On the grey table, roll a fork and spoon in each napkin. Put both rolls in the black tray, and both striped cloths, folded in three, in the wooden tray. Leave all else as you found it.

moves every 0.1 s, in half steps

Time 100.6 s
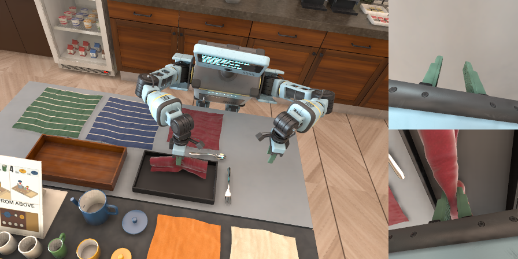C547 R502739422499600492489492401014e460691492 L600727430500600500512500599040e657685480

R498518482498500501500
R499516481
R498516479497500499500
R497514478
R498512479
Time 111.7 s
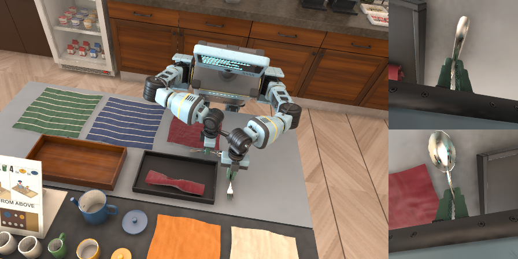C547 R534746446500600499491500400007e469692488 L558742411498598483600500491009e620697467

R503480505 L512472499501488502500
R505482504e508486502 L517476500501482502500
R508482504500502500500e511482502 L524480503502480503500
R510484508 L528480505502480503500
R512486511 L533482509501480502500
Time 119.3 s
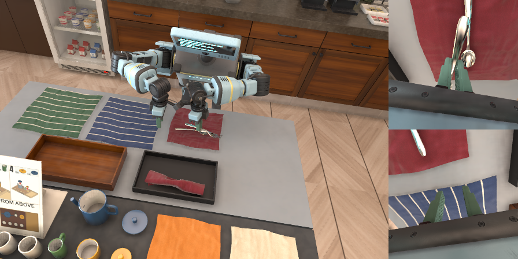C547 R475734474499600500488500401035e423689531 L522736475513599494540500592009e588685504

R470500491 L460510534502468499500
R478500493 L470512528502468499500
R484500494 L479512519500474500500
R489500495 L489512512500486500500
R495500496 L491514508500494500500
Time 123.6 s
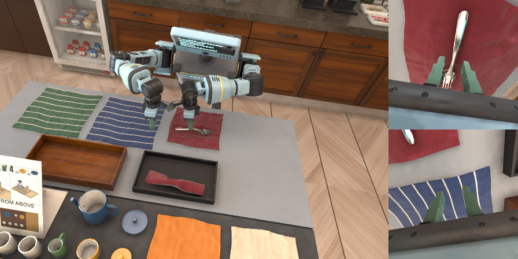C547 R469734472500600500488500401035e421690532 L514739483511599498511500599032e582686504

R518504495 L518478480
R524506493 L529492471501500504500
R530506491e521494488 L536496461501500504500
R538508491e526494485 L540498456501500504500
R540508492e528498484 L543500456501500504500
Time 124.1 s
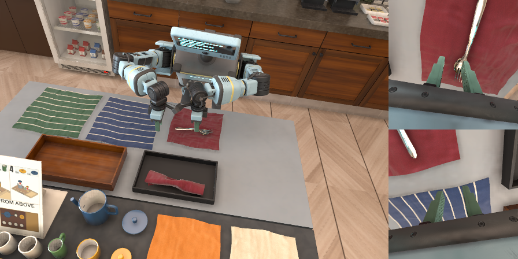C547 R476735470500600500489500401035e427690529 L522735474507600499511500599032e590685503

R539512490e529500482 L541502460501500504500
R539512490 L538504464501500504500
R540514492 L539510468501500504500
R540518492 L538516471501500504500
R540520492500500500497 L535518474
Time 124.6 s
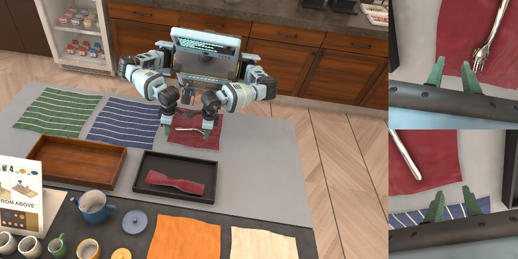C547 R487739467500600500488500401035e435690524 L533737464502600500511500599032e599689502

R539520493 L534520475499500503500
R532516493 L527520479499500503500
R523510494 L518514488499498503500e516500501
R512506497 L510506493e508498502
hold
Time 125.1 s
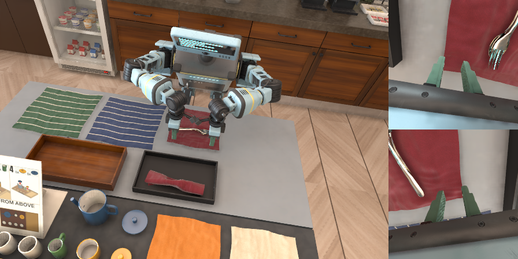C547 R495743466500600500488500401032e440692521 L539741460500600500511500599032e604691501

L500502500
hold
hold
R501502502 L500502500
R501506502 L500506500
R498512501 L500512500
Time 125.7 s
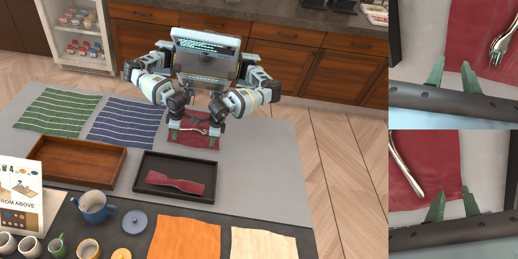C547 R495744466500600500488500401032e440692520 L539742460500600500511500599032e604692501

R498518501 L500516500500502500500
R500522500 L500520500
R500522500 L500522500
R501520502 L500520500
R501518502 L500516500
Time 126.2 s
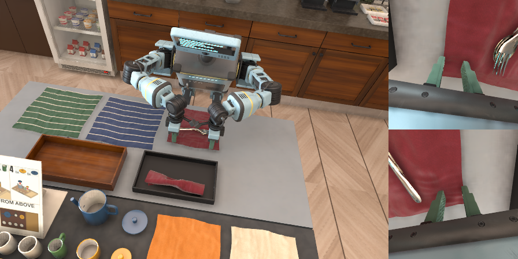C547 R495749466500600500488500401032e439695520 L539747460500600500512500599032e605694501

R500514500 L500512500
R500508500 L500508500
L500504500
hold
hold
R500502500502498499500 L500502500
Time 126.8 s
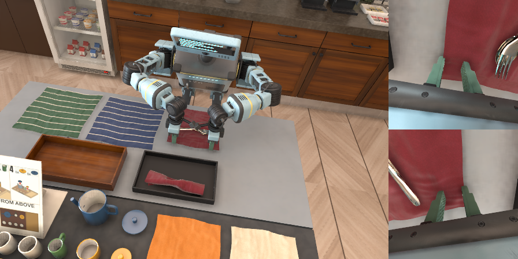C547 R495751466500600500488500401032e439696520 L539749460500600500511500599032e605695500

R502504499 L500504500502500499500
R502504499 L502506499
R500504500 L500506500
R499504498 L500508500
R499506498
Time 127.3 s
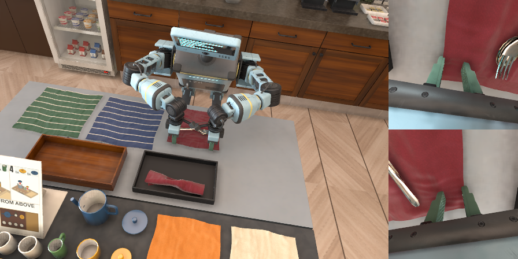C547 R495752466500600500489500401032e439697520 L539750460500600500511500599032e605696500

hold
R500508500
R500508500500500500494 L501508502501500502493
R499508503 L502508503
R501506504501500502494 L501508504502500499495
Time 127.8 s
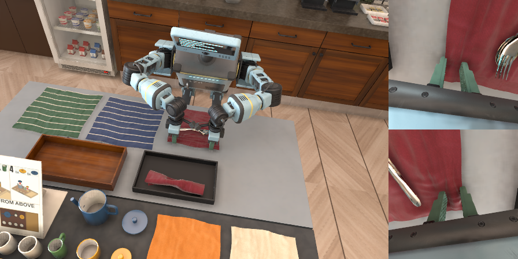C547 R495752466500600500489500401021e439697520 L539750460499600500511501599021e606696500

R501506504 L502508506
R499506506500500500495 L502508506502500499494
R500506507 L502508506
R500508507502500499495 L500506507502500499495
R500506507 L500506507
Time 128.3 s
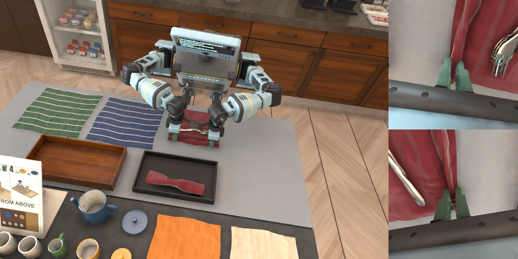C547 R495752468501600500489500401010e438697520 L539750462500600500511500599010e606696500

R499506506501500502497 L502508506502500499497
R499506506 L502508506
R499506506 L502508506
R499508506 L502508506
R499506506 L501506504
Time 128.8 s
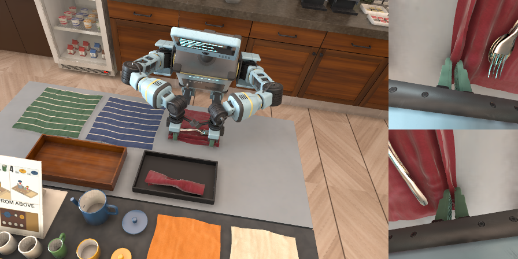C547 R496752469500600500489500401007e437696520 L540750463500600500511500599007e607696501

hold
L501508502
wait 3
R500502500500500500500 L500502500500500500500
R498496501497500499500 L501496502498500501500
R499488503496500501500 L499488503496500501500
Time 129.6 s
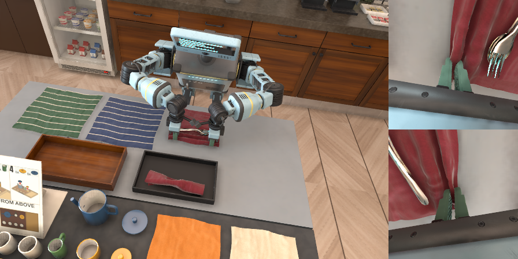C547 R495751470500600499489499401007e437696521 L540749463500600499511501599007e608695501

R499480506491502501500 L499480503491500501500
R500478507489502502500 L501478504488500501500
R501478509488500501500 L501478509488500501500
R501480512488500501500 L501480512488500501500
R500482514487500502500 L501484512487500502500
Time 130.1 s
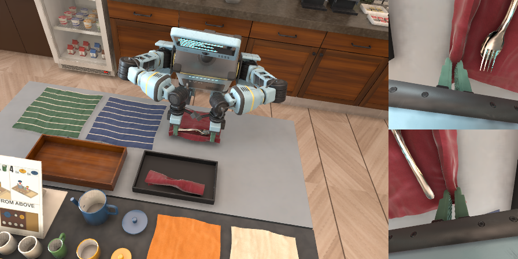C547 R496746472499599488489488401007e434692524 L540744465499599488511512599007e611692503

R502484518487500502500 L502484513487500502500
R502484521487500502500e483492511 L501484519487500502500e518500505
R503486522487500502500e481504508 L503486522487500502500e522506504
R503490522484500501500e482504510 L503490522487500502500e521506503
R501494523485500503500e482502510 L503492522486500500500e517504503
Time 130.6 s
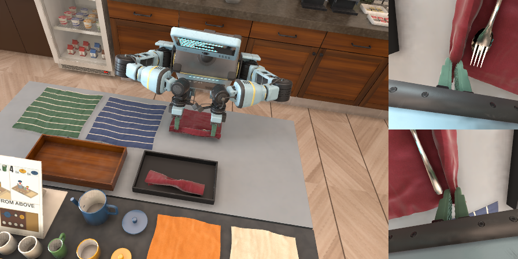C547 R496742478497596474489474404007e429691527 L540740471497597474511526596007e616691504

R501494523487500502500e486504507 L501494523486500500500e517504503
R503498522487500502500e486506505 L502498521484500501500e515504504
R503502522484500501500e487504506 L502502521484500501500
R502504521482500502500e489504505 L503504522484500501500
R502504521484500501500 L503502522484500501500e513508501
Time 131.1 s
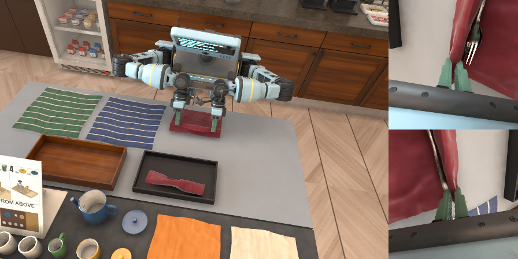C547 R497742484496591460490459409007e425692528 L541740477496591460510541591007e620691505

R503506522485500503500 L502504521484500501500e508516497
R503508522485500503500e496508501 L504508519484500501500e506510498
R502508521484500501500e495516496 L502506521485500503500e504504502
R501508519484500501500e499518496 L501506519485500503500
R501512519484500501500 L502510518486500500500
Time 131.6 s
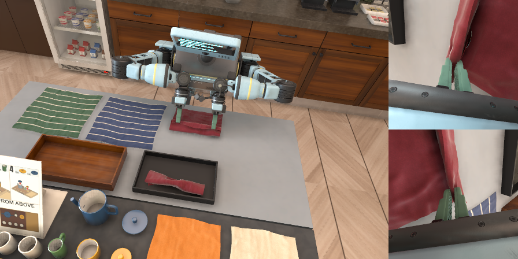C547 R498744490494584446491446417007e424694528 L542742482494584446509554584007e622693505

R502514518485500503500 L502514518486500500500
R501516516487502502500 L501514516487500502500
R502518513488500501500 L502514513488500501500
R501512509491500501500 L501510509491500501500
R500508507 L499506506494500502500
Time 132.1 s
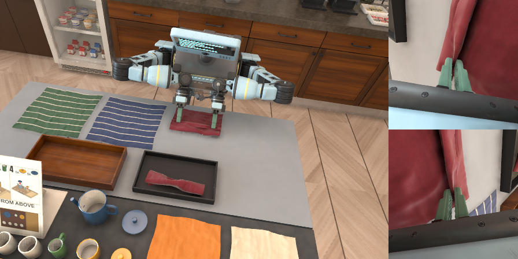C547 R498747493493577437491437423007e425696527 L542745486493578437508563577007e621694505

R502504503498500501500
L500502500
hold
hold
hold
R500500500500500500496 L500498500
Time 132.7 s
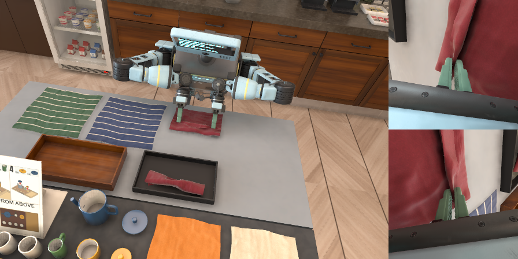C547 R498748494493577437491436423007e425696527 L542745486493577437508564577007e621695504

R499498498500500500497
R499496498500500500505 L501498497500500500504
L501498497
R500498500502500499506 L499498498500502500506
R500498500 L500498500
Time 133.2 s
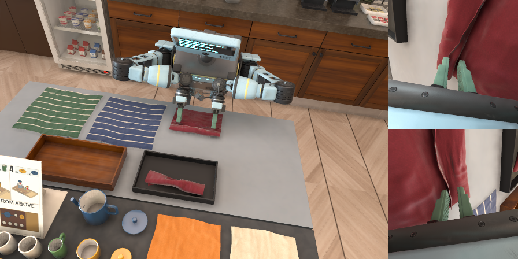C547 R498747493493577437491437423017e425696527 L542744486492577437509564577017e621695505

R499498498500500500505 L500498500502500499505
hold
R500498500503500501500
R501500502507500500500 L501500502504500499500
R502500506511500498500 L501500504512500499500
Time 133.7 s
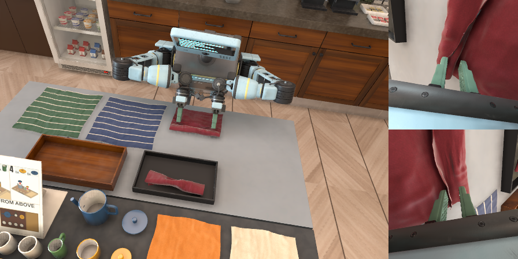C547 R498747494493580440491439421022e425696527 L542744486493579439509561579022e621694505

R501502512515500497500 L502502511516500499500
R500502514516500499500 L501504516518500498500
R502502518518500498500 L502504521518500498500
R502504521519500499500 L503502522518500498500e499492503
R502504521519500499500 L503502522518500498500
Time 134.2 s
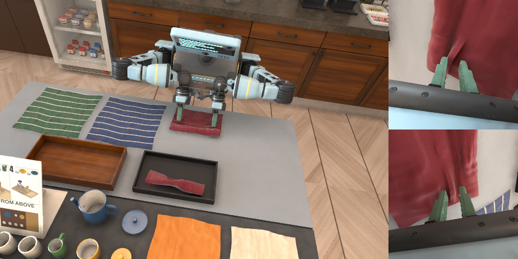C547 R499747498495588454490453412022e424696528 L543745491495588453510547588022e622694505

R502502521518500498500 L502504521518500498500
R502502521518500498500 L502506521518500498500
R502502518518500498500 L502502521518500498500
R504502519518500498500e498498501 L504500519519500499500
R502502521518500498500e501498502 L505502521519500499500
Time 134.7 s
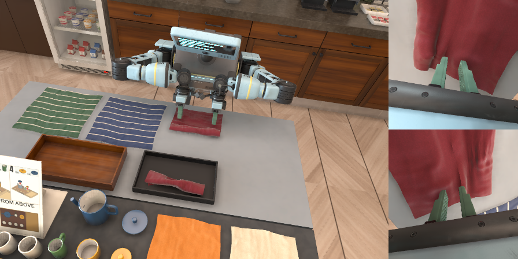C547 R499748504497595470489469405022e424696528 L543745497496595469511531595022e622694505

R503502522518500498500e503498501 L504502524518500498500
R504500524518500498503e502502499 L503502525518500498503
R505496525518500498500 L504498527518500498500
R506496530519498499500 L507498532518500498500
R507494532518498498500 L507494534518500498500
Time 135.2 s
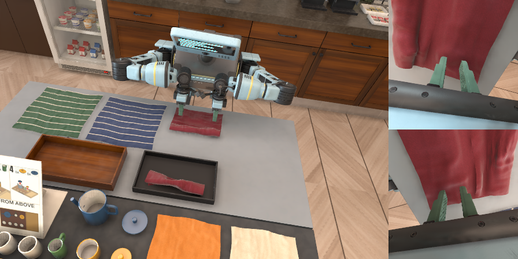C547 R501747511499599486489486402025e424696527 L545746504499599486512514598025e622696505

R507492534518500498504 L507492534518500498504
R505492533516500499500 L507490534516500499500
R506492530514500500500 L507492532513500498500
R506494523512500499500 L506494523511500498500
R503496515 L503496515507500500500e499494503
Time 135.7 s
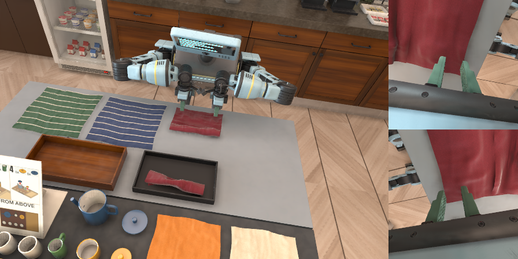C547 R502745519500600499489499401029e425697527 L546743512500600499512501599029e623696505

L500498507
R501500502502500499500 L499498503502500499500
R500500500
hold
hold
hold
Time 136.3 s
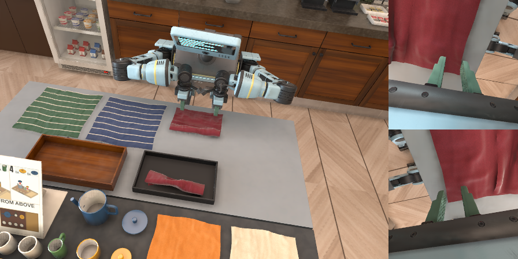C547 R502745520501600500489500401029e425696527 L546743513501600500512500599029e623695505

R500504500 L500504500
R500508500 L500508500
R501514497 L502514499
R501518497 L501518497
R502520499 L499522498499498503500
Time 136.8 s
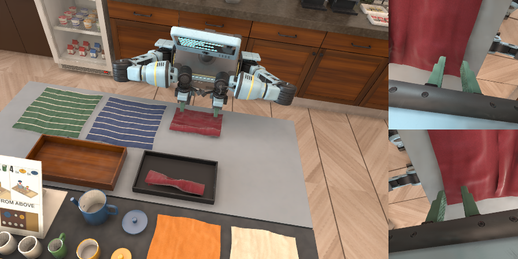C547 R502748519501600500489500401029e425698526 L547746513501600500512500599029e623697505

R502520499499502503500 L500520500
R499514498 L500514500
R499508498500500500500 L500510500
R500504500
R500502500 L500502500
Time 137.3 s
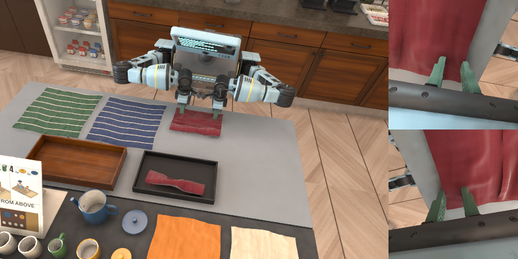C547 R502751519500600500489500401029e425700526 L546750513499600500511500599029e624699504

hold
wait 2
R500502500 L500502500502500499500
R500504500 L500504500
R500506500 L500506500
R500506500 L500506500
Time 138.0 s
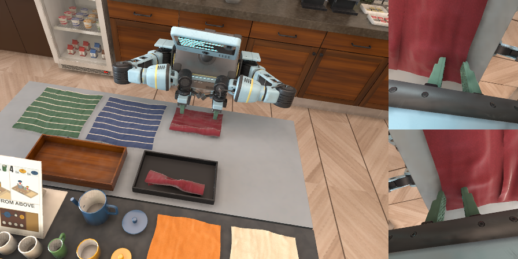C547 R502752519500600500489500401029e425700526 L546750513500600500511500599029e623699504

L500508500
hold
L500506500
R499506498500500500494 L499506498502502499495
R499506496 L498506497
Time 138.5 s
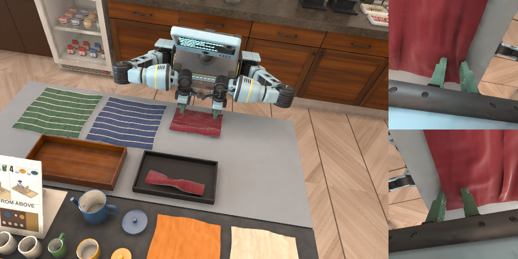C547 R502752519500600500489500401024e425700526 L546750512500600500512500599024e623700504

R498504494500500500490 L499506496500500500494
R498504494 L501506494
R498506494500500500495 L501506494502500499495
R498506494 L500504493
R498506494500500500495 L500506493500500500496
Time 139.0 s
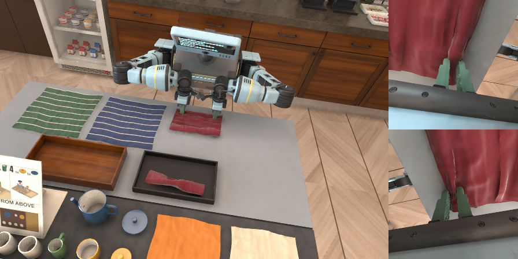C547 R502752517500600500489500401009e425701526 L546750511500600500511500599010e623700504

R500504493 L500506493
R500506493500500500497 L500506493500500500497
R498506494 L500506493
R498506494 L500506493
R498506494 L500506493
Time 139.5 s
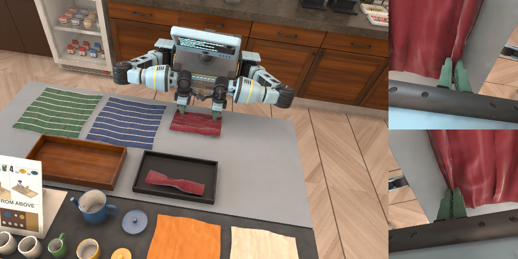C547 R502752516500600500489500401003e425701526 L546750510500600500512500599007e623700504

R499506496
hold
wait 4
R499498498 L499498496
R499492498 L499490496502500499500
R499482496503500501495 L499480496504500499500
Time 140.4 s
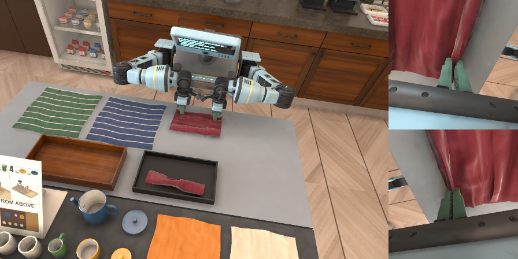C547 R502751515500600500489500401002e425701526 L546749509500600501511499599007e623700504

R501476494504500499500 L500474493504500499500
R500474490504500499500 L500474490504498499500
R498472489506500501500 L499474488506498501500
R498472487507500500500 L499474484507500500500
R499474484507500500500 L499474484506500498500
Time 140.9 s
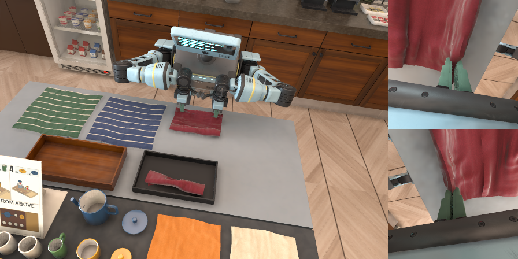C547 R502744513500600505489505401002e426698526 L546742506500600506511494599007e622698504

R496476481507500500500 L498476482506500498500
R497476478506500498500 L498476479507500500500
R497478475508500497500 L496478476507500500500
R496480473507500500500 L496480476506500498500
R496482473507500500500 L496484476506500498500
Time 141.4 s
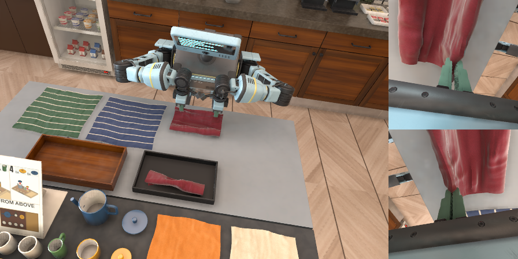C547 R501737506501599512489513401002e428697525 L545736500501599513511487599007e619697503

R496486473507500500500 L497488475507500500500
R495490472507500500500 L497490475507500500500
R497492471506500498500 L496492473508500497500
R496492469506500498500 L496494473509500499500
R495492467507500500500 L496494473507500500500e485498496
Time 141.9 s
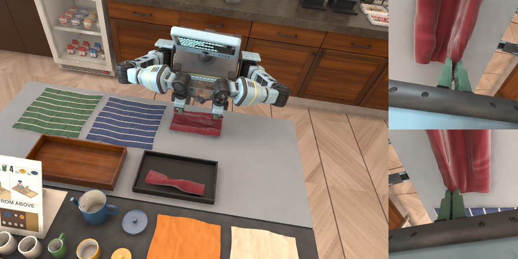C547 R500734498502598519489519402002e432697523 L544733493502598520511480597007e615697502

R497494468507500500500 L497496471507500500500e485498496
R496494469504500499500e517494493 L497496471506500498500e481498494
R495496467504500499500e517486496 L495498472506500498500e478502493
R496498469506500498500e519480496 L496498473507500500500e482498495
R496502469507500500500e522492493 L498502472509500499500e483496497
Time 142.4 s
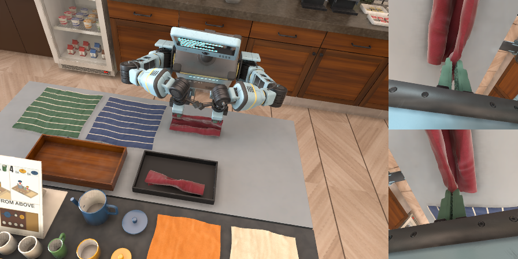C547 R498733489503597525489526404002e436695521 L543732486503596527511472596007e610697501

R496504469507500500500e524502489 L497504471507500500500e478488500
R496508469509500499500e524506489 L495508472506500498500e477492499
R496512469509500499500e527502489 L496510473506500498500
R496514469507500500500e528496491 L496514473507500500500
R497514471506500498500e524496493 L496516473509500499500e476502497
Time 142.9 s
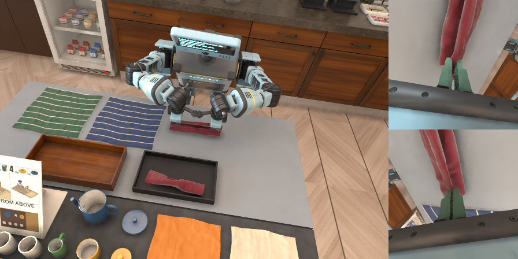C547 R497735481503594533489533406002e443695518 L542734478504594534510465593007e604697500

R496516473506500498500e525508490 L497516475509500499500e472496498
R496518473507500500500e528514488 L496516476506500498500e474504498
R497520475507500500500e529508490 L497518478506500498500e475514495
R499520477504500499500e525500495 L500520478507500500500e478514496
R498522479504500499500e528504491 L499522484507500500500
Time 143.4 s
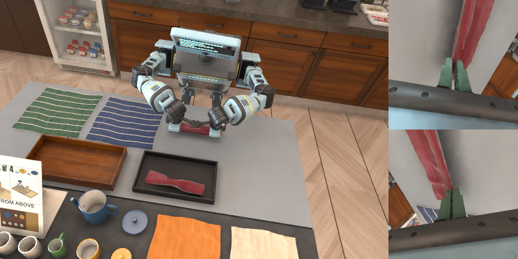C547 R497740474504592539489539409002e451697516 L541739471505591542510458590007e596699499

R496524481504500499500e523514491 L499522484504500499500
R498526482504500499500 L499524484504500499500
R498524487504500499500 L499522488506500498500
R499518491 L500516493
R498512494503500501500 L499510496502500499500
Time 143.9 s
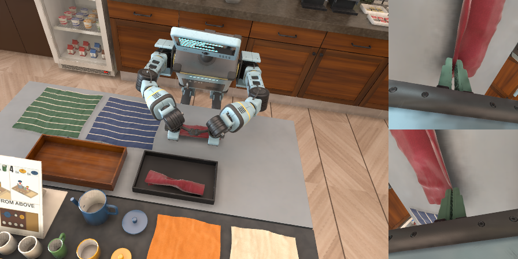C547 R496746469505590543490543410002e456701514 L541744468505588546510453588007e591703498

Le497496502
L501502497
hold
L500500500
hold
hold
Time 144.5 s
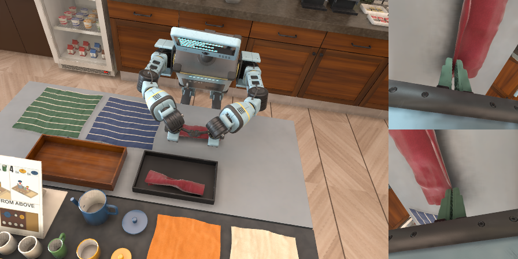C547 R496747469505590543490544411002e457702514 L541745467506588547509453588007e590702498

R500500500500500500510
R499500503500500500507 L499500503
R499500503500498500508 L499500503498500501506
hold
R501500502497500499507 L500498500498500501506
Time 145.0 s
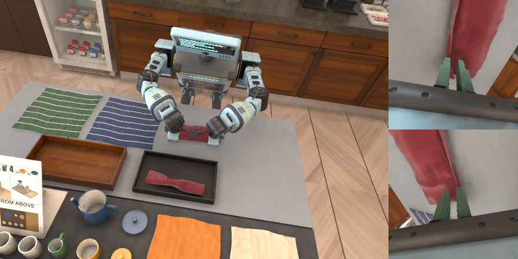C547 R496747470504590543490543410018e457702514 L541745468505589546510454588018e591702498

hold
R500500500500500500505 L498500501500500500506
R500500500500500500500
R500500500498500501500 L500502500498500501500
R499500496493500500500 L499500496492500503500
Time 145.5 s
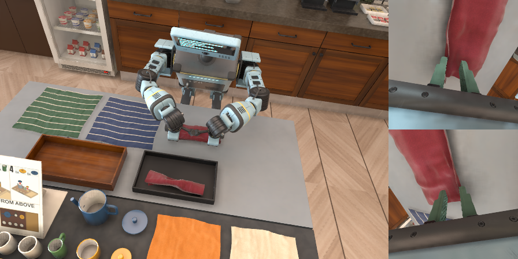C547 R496747469504591541490542410024e455701514 L540745468505589545510455589025e592702498

R498502489488500501500 L500500490487500502500
R497502485488500501500 L499502484487500502500
R498504479488500501497 L497506478488500501497
R499504477489500502500 L497506475488500501500
R499502477488500501500 L497504475487500502500
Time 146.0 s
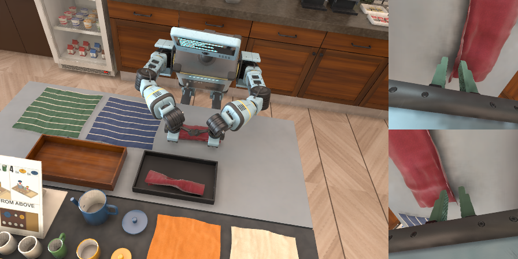C547 R495748464503595531490531406021e455700514 L540746462503594533511467594022e593701498

R497502478487500502500 L497504478487500502500
R497502478487500502500 L498504479486500500500
R497504478487500502500 L498504479486500500500
R498502479487500502500 L498502479487500502500
R498502479487500502500 L498502479487500502500e504490502
